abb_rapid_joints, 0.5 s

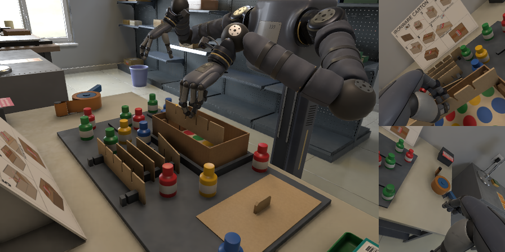R joints 56 58 -38 130 57 -98 54, 473 -247 191, 0 0 -100, 100 0 0, 96, tips 15 -12 123, 21 106 124, 4 106 125, -13 107 122, -28 104 102. L joints 50 51 -44 121 36 -93 61, 543 249 131, 9 0 -100, -97 -22 -9, 0, tips 15 -39 124, 23 -54 125, 6 -54 125, -10 -41 63, -22 -39 57. Torso joints 631. Base. Camera 824 847 386, -38 -83 -41, -91 41 3
T_ROB_R: MoveAbsJ [55.6,58.3,-37.6,130.5,57.4,-98.2,53.5], vmax, fine, tool0;
T_ROB_R: g_MoveTo 96.0;
T_ROB_R: Set_thumb [14.9,-12.0,123.1];
T_ROB_R: Set_index [21.1,105.6,124.2];
T_ROB_R: Set_middle [3.9,106.3,125.3];
T_ROB_R: Set_ring [-12.5,106.7,121.6];
T_ROB_R: Set_little [-28.1,104.4,102.2];
T_ROB_L: MoveAbsJ [49.8,50.7,-43.9,121.1,35.6,-93.5,61.0], vmax, fine, tool0;
T_ROB_L: g_MoveTo 0.2;
T_ROB_L: Set_thumb [15.1,-38.8,124.0];
T_ROB_L: Set_index [23.3,-54.1,125.4];
T_ROB_L: Set_middle [6.0,-53.8,125.0];
T_ROB_L: Set_ring [-10.1,-40.7,62.8];
T_ROB_L: Set_little [-21.7,-39.5,56.8];
Set_torso [631.3];
Set_base [0.0,0.0,0.0];

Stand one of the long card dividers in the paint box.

T_ROB_R: MoveAbsJ [55.7,58.2,-37.6,130.5,57.4,-98.3,53.6], vmax, fine, tool0;
T_ROB_L: MoveAbsJ [48.5,50.8,-44.5,121.1,34.3,-92.6,61.6], vmax, fine, tool0;
T_ROB_L: g_MoveTo 0.0;
T_ROB_L: Set_thumb [15.6,-42.7,123.0];
T_ROB_L: Set_index [23.4,-53.3,124.8];
T_ROB_L: Set_middle [5.9,-52.8,124.6];
T_ROB_L: Set_ring [-10.2,-40.4,62.8];
T_ROB_L: Set_little [-21.3,-39.2,57.0];
Set_base [-0.1,0.0,0.0];
